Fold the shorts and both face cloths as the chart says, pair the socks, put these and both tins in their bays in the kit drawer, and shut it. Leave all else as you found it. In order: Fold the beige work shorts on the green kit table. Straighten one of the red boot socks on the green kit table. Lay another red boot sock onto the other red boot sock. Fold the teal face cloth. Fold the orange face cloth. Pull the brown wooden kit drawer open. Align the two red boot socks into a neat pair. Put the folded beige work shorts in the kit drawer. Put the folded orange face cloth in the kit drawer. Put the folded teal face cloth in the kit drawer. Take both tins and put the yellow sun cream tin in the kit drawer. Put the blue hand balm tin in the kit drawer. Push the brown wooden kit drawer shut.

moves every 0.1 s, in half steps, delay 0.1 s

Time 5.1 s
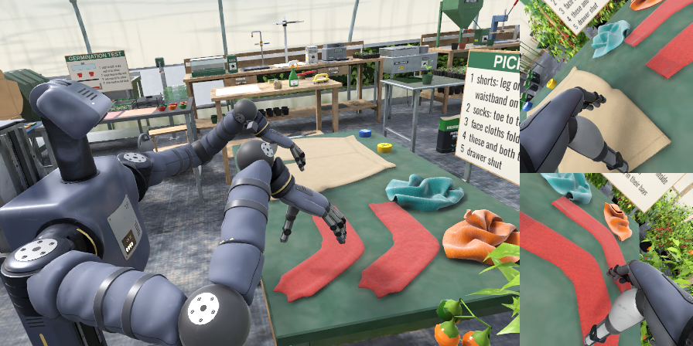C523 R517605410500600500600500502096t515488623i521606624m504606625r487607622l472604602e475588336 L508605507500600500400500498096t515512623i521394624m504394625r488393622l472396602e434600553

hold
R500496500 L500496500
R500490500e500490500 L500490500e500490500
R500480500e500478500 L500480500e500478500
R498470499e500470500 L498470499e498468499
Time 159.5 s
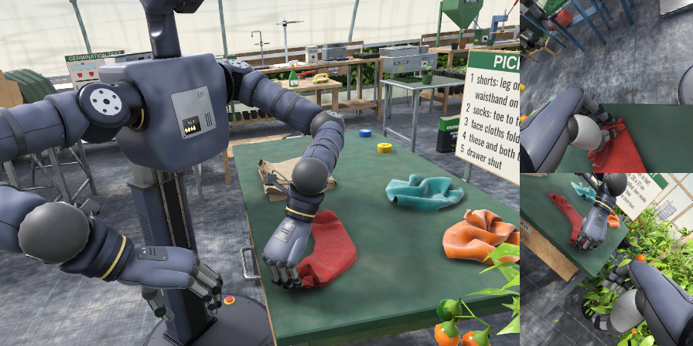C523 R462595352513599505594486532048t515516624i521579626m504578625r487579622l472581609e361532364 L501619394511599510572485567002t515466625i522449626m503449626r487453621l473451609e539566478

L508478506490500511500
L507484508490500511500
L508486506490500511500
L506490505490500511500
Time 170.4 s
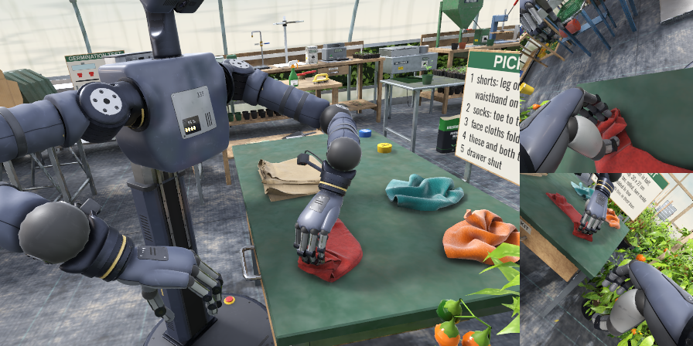C523 R462595352513599505594486532048t515516624i521579626m504578625r487579622l472581609e361532364 L518615409505600505573493568037t515479624i521428625m504427625r487426622l472425609e548566499

L496492487499494502500
L496498487500494500500
L496504487502496496500
L496508489504496496500
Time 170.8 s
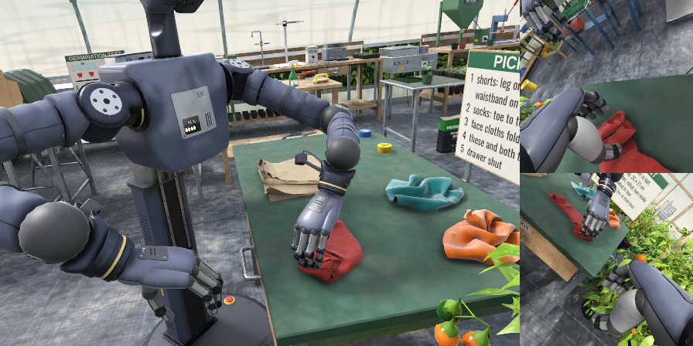C523 R462595352513599505594486532048t515516624i521579626m504578625r487579622l472581609e361532364 L517614406504600505570494571057t515489624i521417625m504416625r487416622l473415609e548566497

L497510492504496496500
L499514497500498500500
L500516500496498503500
L501520503496498504500
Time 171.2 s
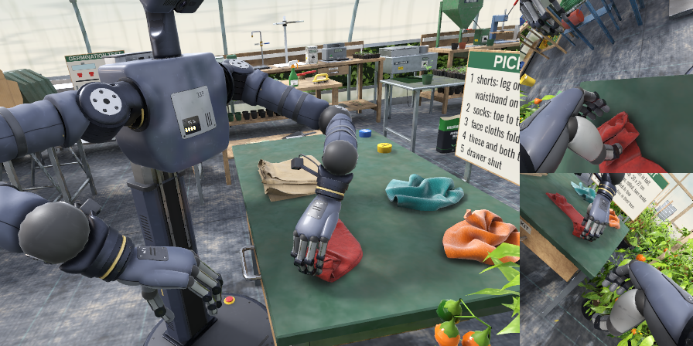C523 R462595352513599505594486532048t515516624i521579626m504578625r487579622l472581609e361532364 L516616404506600507568491573057t515489624i521417625m504416625r487416622l473415609e547566494

L502520501496500504500
L502518501496500503500
L500512500497500501500
hold
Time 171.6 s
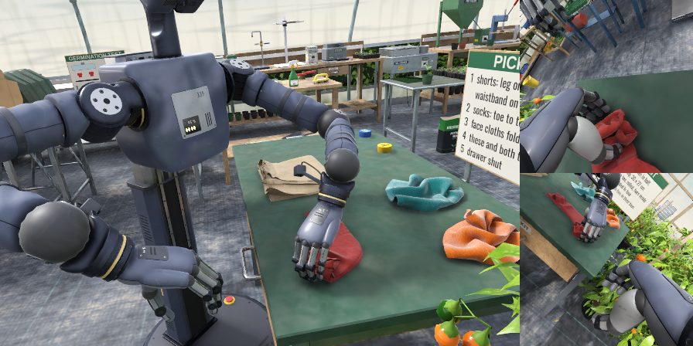C523 R462595352513599505594486532048t515516624i521579626m504578625r487579622l472581609e361532364 L517620405504600504568495573058t515489624i521417625m504416625r487416622l473415609e546569496

hold
hold
L500502500499500502500
hold
Lt500500501
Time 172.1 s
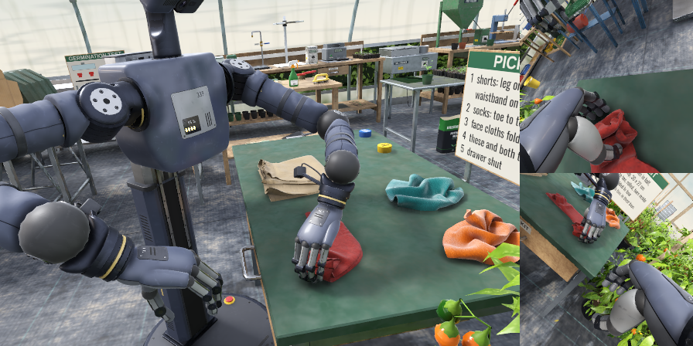C523 R462595352513599505594486532048t515516624i521579626m504578625r487579622l472581609e361532364 L517621404503600503568496573058t515490624i521417625m504416625r487416622l473415609e546570496

hold
hold
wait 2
L504504504t500497500i500505500m500505500r500505500l500504500e505494503
L507504508501500498500e506494505
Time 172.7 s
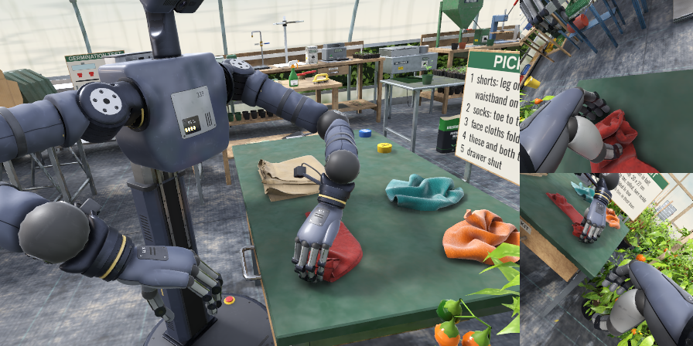C523 R462595352513599505594486532048t515516624i521579626m504578625r487579622l472581609e361532364 L517621405503600503568496573058t515490625i521417625m504417625r487416622l473415609e546570497

L509504509t500497500i500505500m500505500r500505500l500504500
L507502508503500499500t500496500i500505500m500505500r500505500l500504500
L507502508i500505500m500505500r500505500l500504500
L508502506t500496500i500505500m500505500r500505500l500504500
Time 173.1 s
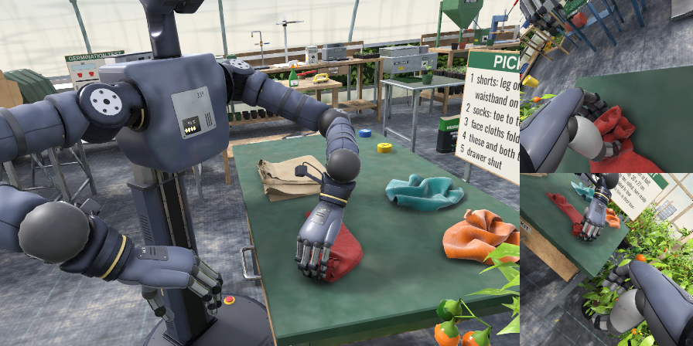C523 R462595352513599505594486532048t515516624i521579626m504578625r487579622l472581609e361532364 L518621406504600505568494573045t515484625i521424625m504424625r487423622l473421609e547569497

L506502505501500498500t500496500i500505500m500505500r500505500l500504500
L504502506t500496500i500505500m500505500r500506500l500504500
L504502506504500497500t500496500i500505500m500505500r500506500l500504500
L504502504504500497500t500495500i500505500m500505500r500506500l500504500
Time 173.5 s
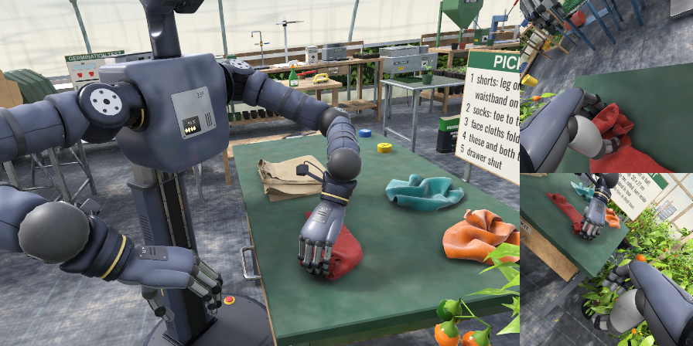C523 R462595352513599505594486532048t515516624i521579626m504578625r487579622l472581609e361532364 L519621407505600505568493573034t515479625i521430625m504430626r487430622l473426609e547568498

L504502504t500495500i500505500m500505500r500506500l500504500
L504502504502500496500t500495500i500506500m500506500r500506500l500505500
L504502504504500497500t500495500i500506500m500506500r500506500l500505500
L504502504504500497500t500495500i500506500m500506500r500506500l500505500
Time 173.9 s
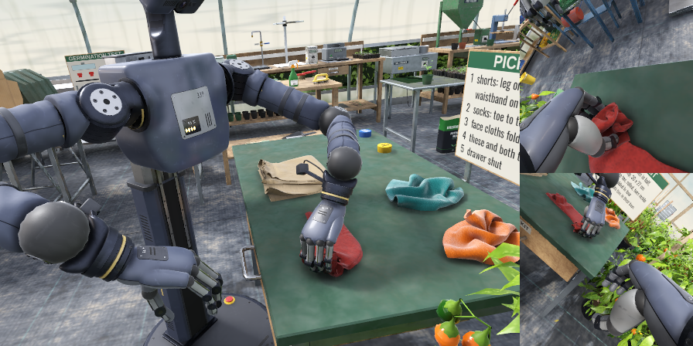C523 R462595352513599505594486532048t515516624i521579626m504578625r487579622l472581609e361532364 L520621408507599507568490573022t515474625i521436626m504436626r487437622l473431609e548568498

Lt500494500i500506500m500506500r500506500l500505500
L503502504504502497500t500494500i500506500m500506500r500506500l500505500
L503502504t500494500i500507500m500506500r500506499l500506500
L501502503502500496500t500493499i500507499m500506499r500506499l500506500
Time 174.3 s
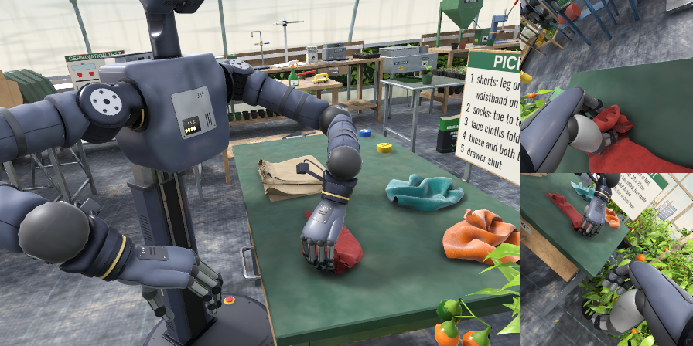C523 R462595352513599505594486532048t515516624i521579626m504578625r487579622l472581609e361532364 L521621409509599510568487572011t515469625i521442626m504443626r487445622l473438609e548567498

L501502503502500496500t500492499i500508499m500507499r500506500l500506500
L504502502504500497500t500496499i500509498m500507499r500505500l500506500
Li500504499m500507499r500504500l500506500
Lt500489497i499506498m500503498l500507500
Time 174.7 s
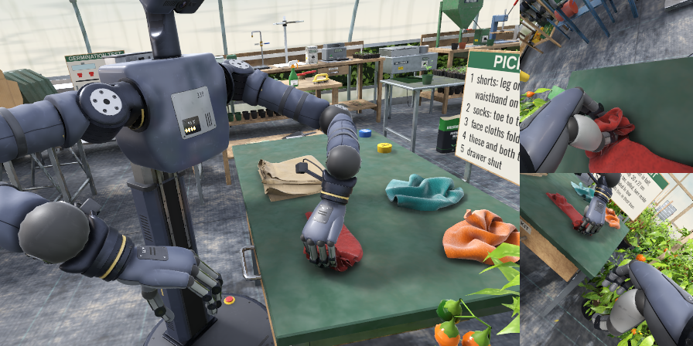C523 R462595352513599505594486532048t515516624i521579626m504578625r487579622l472581609e361532364 L521621409511599512567484572008t515470626i521447626m504448627r487451622l473445610e548566497

Lt501482495i499508497m501503497
Lt501477494i499511496m501504497
Li499512496
hold
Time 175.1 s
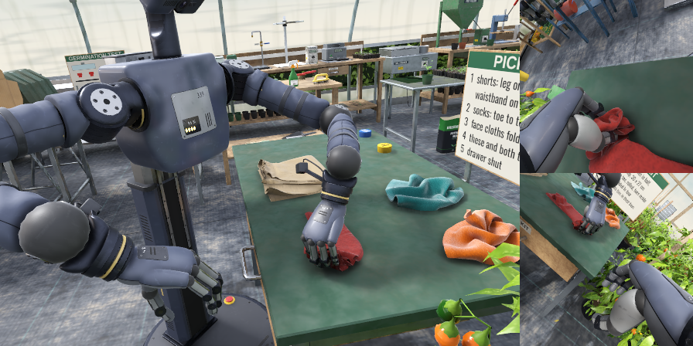C523 R462595352513599505594486532048t515516624i521579626m504578625r487579622l472581609e361532364 L521621410511599512567484572006t515468626i521447626m504448626r487452622l473451610e548566497

Lt501478493m500506497
hold
Li499512496
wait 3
L499498502496500503500
L501492503492498507500
L504484504487496512500
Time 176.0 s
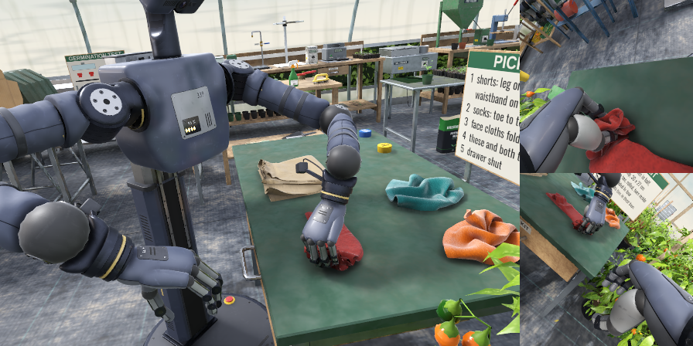C523 R462595352513599505594486532048t515516624i521579626m504578625r487579622l472581609e361532364 L521620410510599511567485572006t515469626i521447626m503448626r487452622l473451610e548566497

L506478505484496514500
L505480507481496515500
L504486509480494517500m501507497
L506490510479496519500
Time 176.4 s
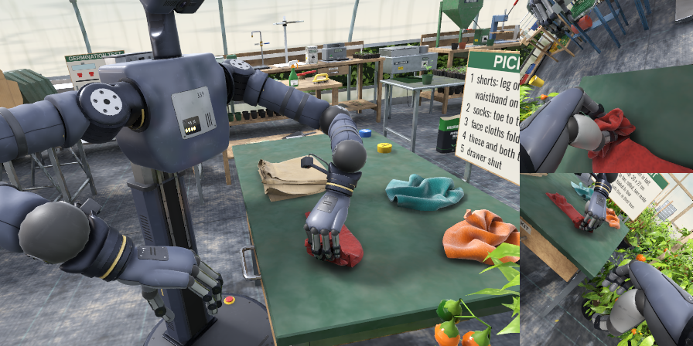C523 R462595352513599505594486532048t515516624i521579626m504578625r487579622l472581609e361532364 L522617410500600500566500575006t515468626i521447626m503448626r487452622l473451610e549569505

L509492509479496519500
L509494509479496516500
L508496511479496516500
L508496511480494517500
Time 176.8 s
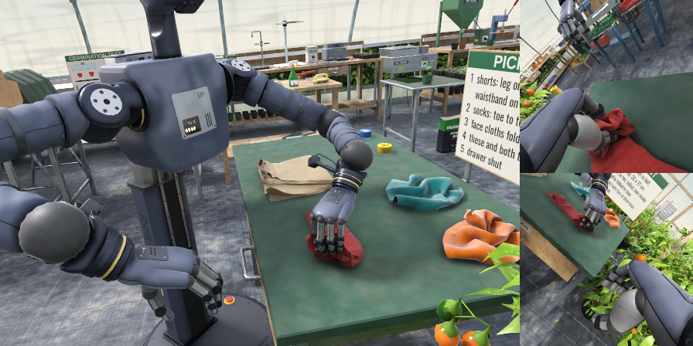C523 R462595352513599505594486532048t515516624i521579626m504578625r487579622l472581609e361532364 L523615412487598483562521576006t515468626i521447626m504448627r487452622l473451610e548574515

L508498511479494519500
L506500510478496518500e485524535
L506504510479496516500e482526531
L509506509479494516500
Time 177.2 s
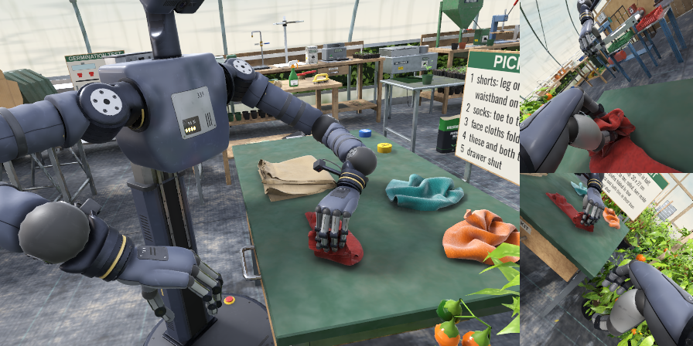C523 R462595352513599505594486532048t515516624i521579626m504578625r487579622l472581609e361532364 L524614413475591467555541573005t515468626i522447626m504448627r487452622l473451610e545580523

L507506508479496516500
L506508510479496516500
L506510510479496514500
L504512509479496514500
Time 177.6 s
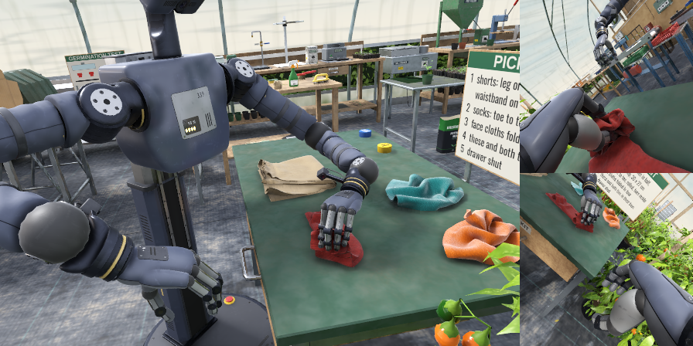C523 R462595352513599505594486532048t515516624i521579626m504578625r487579622l472581609e361532364 L525615415467581452547558566005t515468626i522447626m504448627r487452622l473451610e539587529

L505512507480496513500
L504510506486496511500
L503506504489496508500
L502504501
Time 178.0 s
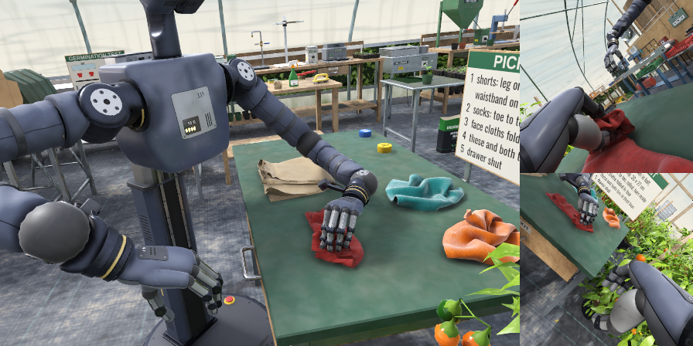C523 R462595352513599505594486532048t515516624i521579626m504578625r487579622l472581609e361532364 L526617416461570440539571559005t515467626i522447626m504448627r487452622l473451610e532594531

hold
hold
hold
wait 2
L509498518503498499500m500507497l500499500
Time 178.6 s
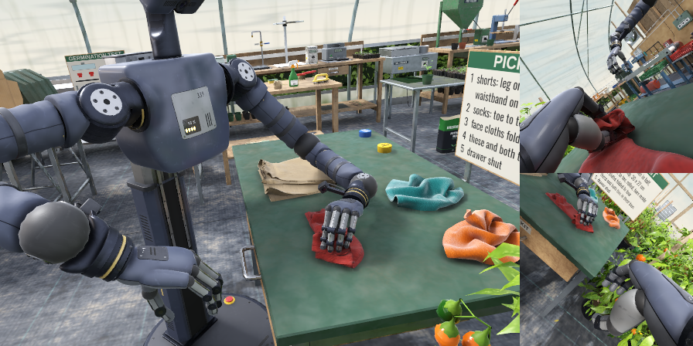C523 R462595352513599505594486532048t515516624i521579626m504578625r487579622l472581609e361532364 L526617416461568438537573557005t515467626i522447626m504448627r487452622l473451610e530595531

L519494534505496498500t501489496i499503498m500498498r499493501l497492501
L518494536509496496500t501507499i500485501m500483500r499480502l497477502
L512494526511496492500t500519499i500474499m501471500r499474500l498471500e520472532
L508496515513496491500t500523500i499478499m501477499r500476499l502478499
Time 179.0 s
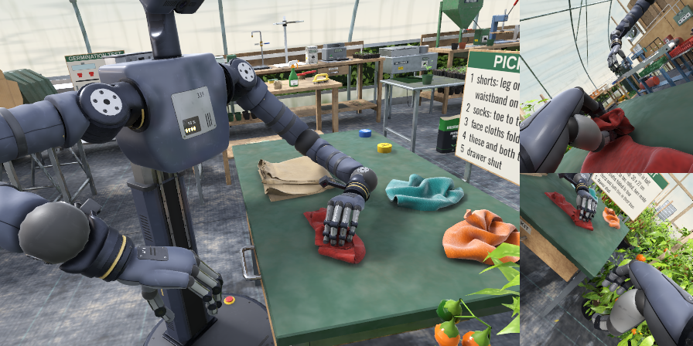C523 R462595352513599505594486532048t515516624i521579626m504578625r487579622l472581609e361532364 L529616421463571440537570561010t515467625i521443627m504442626r486444623l470442611e532593536

L504496509515498492500t500516499i500484498r502486498l502489498
L501500507515500492500t500507500i500494499r502492499l502493499
L502502505513498491500t500505500
L503500504513498493500
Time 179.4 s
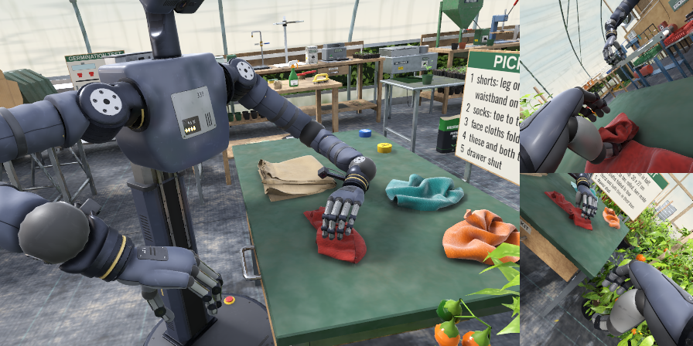C523 R462595352513599505594486532048t515516624i521579626m504578625r487579622l472581609e361532364 L531616424469580448540561569052t515486624i521419625m504419625r487420622l472419610e537587540

L503502504513498493500
L501502503515498492500t501504500
L499502502515498492500
L499502502513498491500
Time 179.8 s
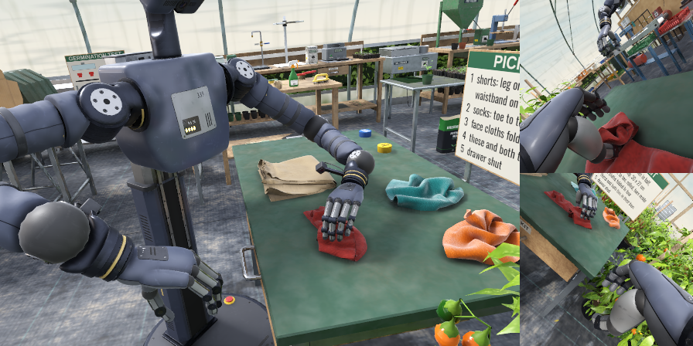C523 R462595352513599505594486532048t515516624i521579626m504578625r487579622l472581609e361532364 L531616425475586456542550575054t515487624i521419625m504419625r488419622l473416610e540582540

L499500502513498491500
L499500502514498494500
L499502502514498494500
L499502502515498492500t500501500
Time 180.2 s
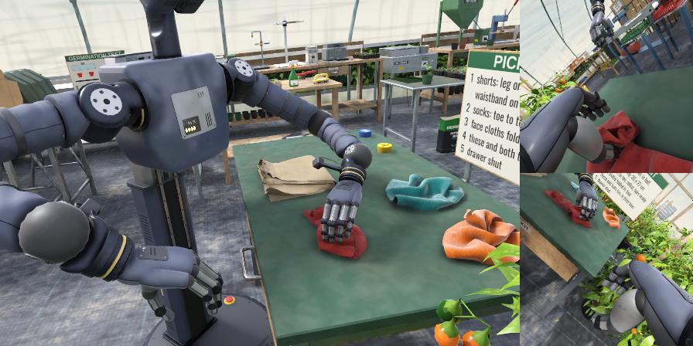C523 R462595352513599505594486532048t515516624i521579626m504578625r487579622l472581609e361532364 L531617426481592466544539581056t515489624i521419625m504419625r488419622l473416610e544578539

L499502502513498491500e517478488
L499502502513500493500t499500500
L500502500514498494500t500499500
L498502499515498492500t500498500
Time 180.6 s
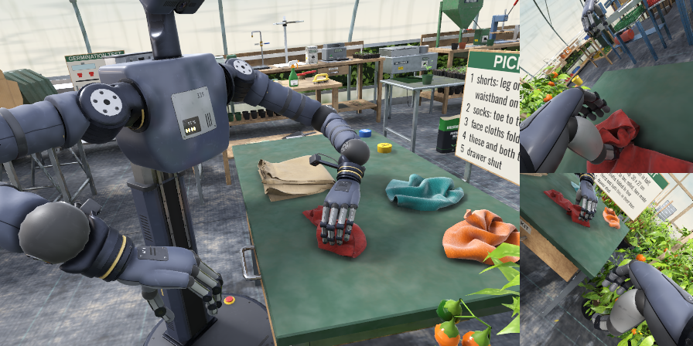C523 R462595352513599505594486532048t515516624i521579626m504578625r487579622l472581609e361533364 L531618427487596475545528585056t515490624i521419625m504419625r488419622l473416610e547574537

L498502499513498491500
hold
L500500500503500499500
hold
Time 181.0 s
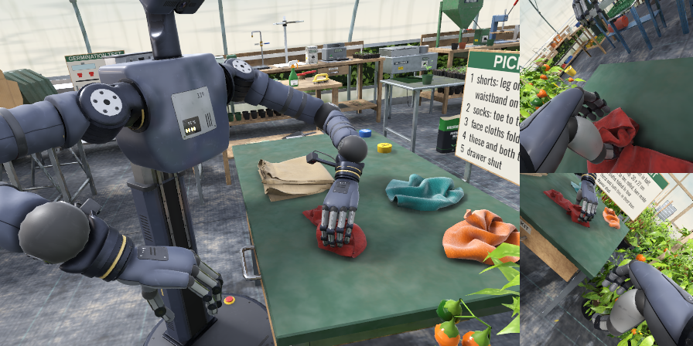C523 R462595352513599505594486532048t515516624i521579626m504578625r487579622l472581609e361533364 L531618427492598484545518588054t515488624i521419625m504419625r488419622l473416610e549572534

hold
hold
L496490498505498498500
L495482497512496495500
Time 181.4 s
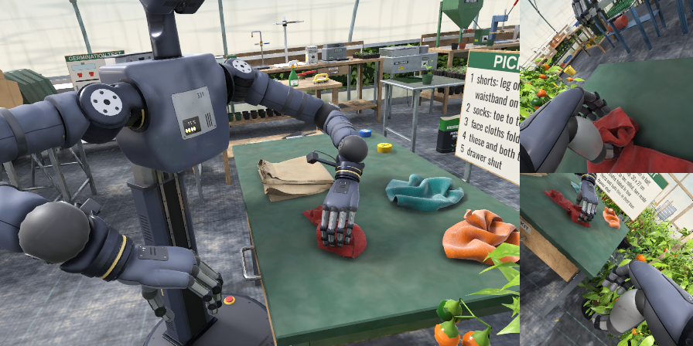C523 R462595352513599505594486532048t515516624i521579626m504578625r487579622l472581609e361533364 L531618427492599485544517588054t515488624i521419625m504419625r488419622l473416610e549572533

L494478495513496493500
L496478494513496493500
L496478494514496494500
L496480496514496494500
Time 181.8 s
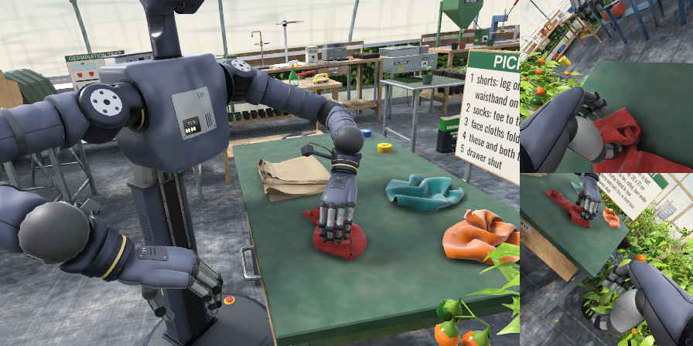C523 R462595352513599505594486532048t515516624i521579626m504578625r487579622l472581609e361533364 L531613426498600495542506590054t515488624i521419625m504419625r488419622l473416610e551569529

L496488498
L498496499
hold
hold
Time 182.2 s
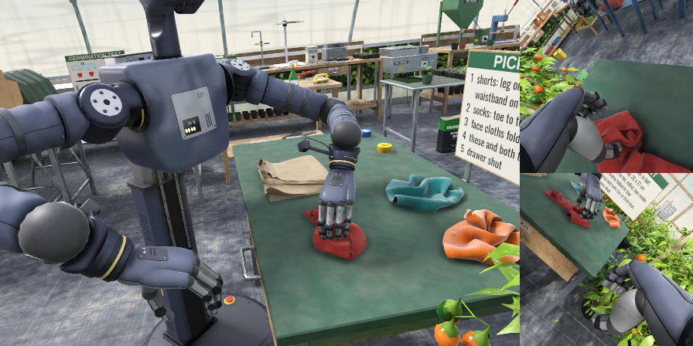C523 R462595352513599505594486532048t515516624i521579626m504578625r487579622l472581609e361533364 L530611426500600500541500591054t515488624i521419625m504419625r488419622l473416610e552566526

hold
hold
L499500497504500497500t500495500i500505500m500505500r500505500l500504500
L497500492506502496500
L494500486510506494500t500495500i500505500m500505500r500505500
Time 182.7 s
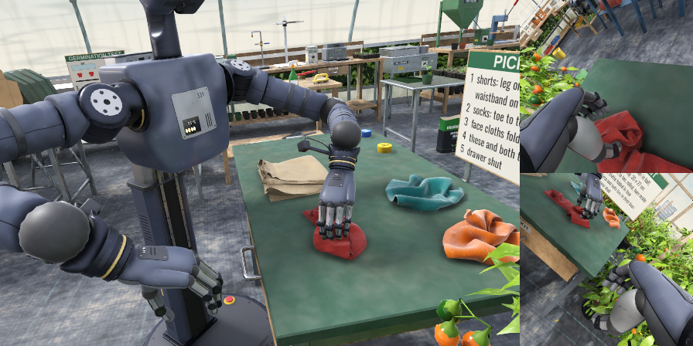C523 R462595352513599505594486532048t515516624i521579626m504578625r487579622l472581609e361533364 L530611425501600501541498591050t515486624i521421625m504421625r488421622l473419610e552566525

L493500483514508494500t500496500i500505500m499504500r500504500l500503500
L492500480515508492500t499500500i500501500m499500500r500505500l500506500
L492502480515510492500t500495500i500503500m500501500r500506500l500507500
L494506481516510490500t500498500i500501500m500501500r500500499l500501500
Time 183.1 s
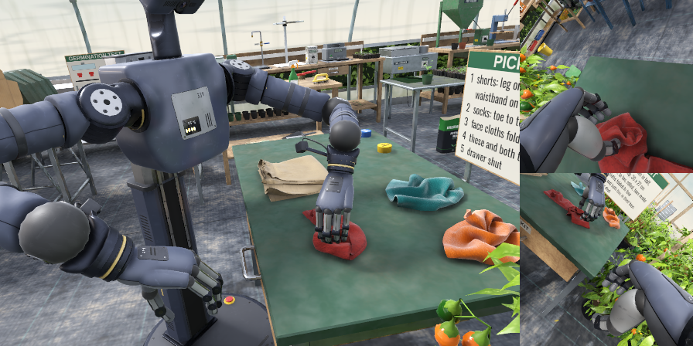C523 R462595352513599505594486532048t515516624i521579626m504578625r487579622l472581609e361533364 L529611422506599512546487588042t515482624i521426625m504425625r488427622l473424610e553565516

L493512483516510490500t500496500i500503500r500503500l500504500
L495524488515508492500t499500500i500500501r500497500l500498500
L497530492513506493500i500499500
L498530495507506495500t500501500i500499500
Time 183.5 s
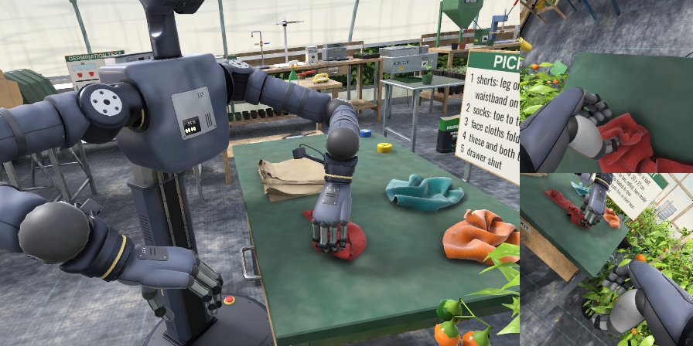C523 R462595352513599505594486532048t515516624i521579626m504578625r487579622l472581609e361533364 L528615419514596523551473582037t515479624i521427626m504426625r488428622l473426610e551563505

L498524499
L501514503
L502504501500500500500
hold
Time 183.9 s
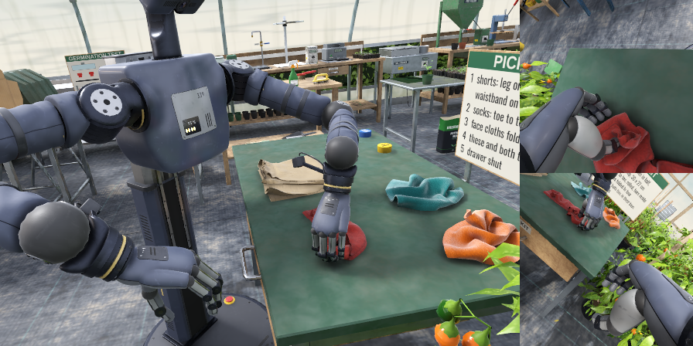C523 R462595352513599505594486532048t515516624i521579626m504578625r487579622l472581609e361533364 L528619419516596524552471580039t515480624i521427626m504426625r488426622l473424610e550565502

L500502500
hold
hold
L501502503504500497500t500494500i500505500m500505500r500505500l500503500e503490495
L501502503506500496500
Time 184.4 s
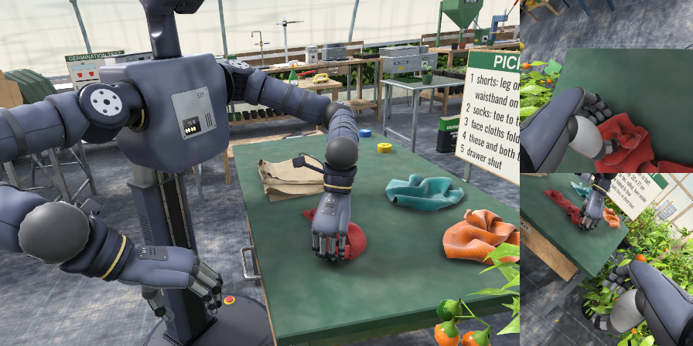C523 R462595352513599505594486532048t515516624i521579626m504578625r487579622l472581609e361533364 L528619419516596525552470580038t515480624i521427625m504426625r488426622l473424610e550565502

L504502502507500495500i500505500m500505500r500505500l500504500
L501502503507500495500t500495500i500505500m500505500r500505500l500504500
L503500504507500495500i500505500m500505500r500505500l500504500
L503500504506500496500t500495500i500505500m500505500r500505500l500505500
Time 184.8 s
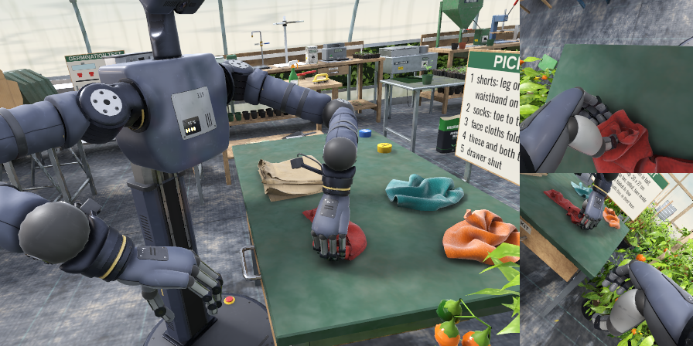C523 R462595352513599505594486532048t515516624i521579626m504578625r487579622l472581609e361533364 L528620420520593530551464578024t515473625i521435625m504433625r488433622l473429610e550563500

L503500504506500496500t500495500i500505500m500505500r500505500l500505500
L503502504507500495500t500495500i500505500m500505500r500505500l500506500
L503502504507500495500t500495500i500506500m500505500r500505500l500506500
L502502505507500495500t500494500i500506500m500505500r500505500l500506500
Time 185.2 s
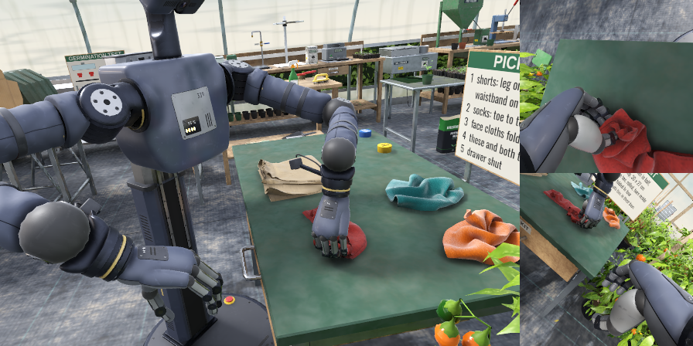C523 R462595352513599505594486532048t515516624i521579626m504578625r487579622l472581609e361533364 L529620421523591535549458576014t515469625i521440626m504440625r488439622l473436610e550562498

L502500505506500496500t500494500i500506500m500506500r500505500l500506500
L503500504506500496500t500493499i500507499m500506499r500506500l500506500
L504502504507500495500t500491499i500508499m500506499r500506500l500506500
L503502504507500495500t500495498i500508498m500506499r500506500l500506499
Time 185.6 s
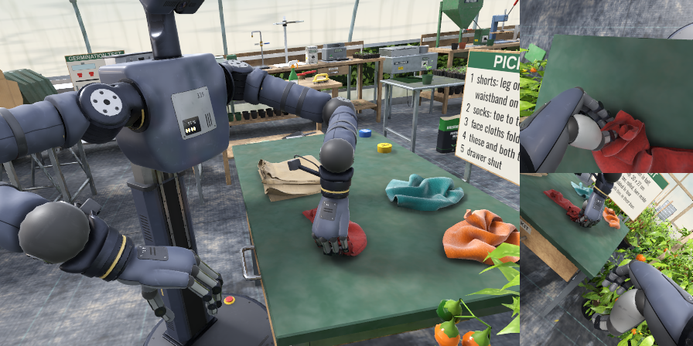C523 R462595352513599505594486532048t515516624i521579626m504578625r487579622l472581609e361533364 L530620422526588539548453574007t515467626i521446626m504445626r488446622l473444610e550561496

L501500503t500495498m500506499r500506499l500506499
L501500503t500495498i499503499m501507499l500505500
Lt500490498i499503499m501502499
Lt501484496i499506498m501502498
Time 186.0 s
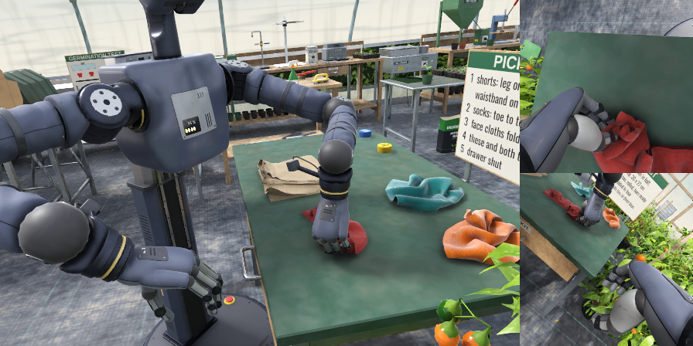C523 R462595352513599505594486532048t515516624i521579626m504578625r487579622l472581609e361533364 L530620422528587542547450573006t515469626i521448626m504449626r488452622l472450609e550560494

Lt501479494i499509496m500503497r500501500
Lt501478493i499511496m500505497
hold
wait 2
L501496503496500503500
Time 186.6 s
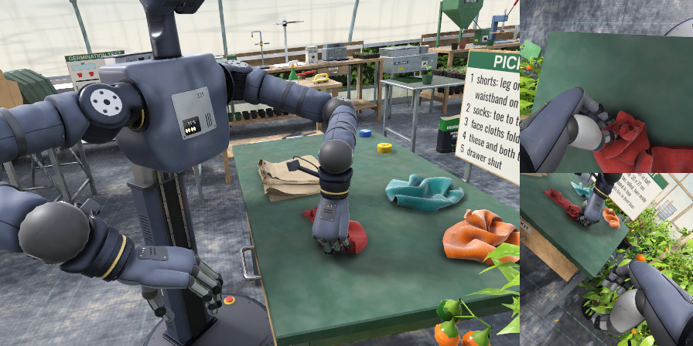C523 R462595352513599505594486532048t515516624i521579626m504578625r487579622l472581609e361533364 L530620422527587542547450573004t515467626i522448626m504447626r487452622l473451610e550560495

L501490503493498505500
L504484506487496509500
L504480511480494513500
L504478513478492513500
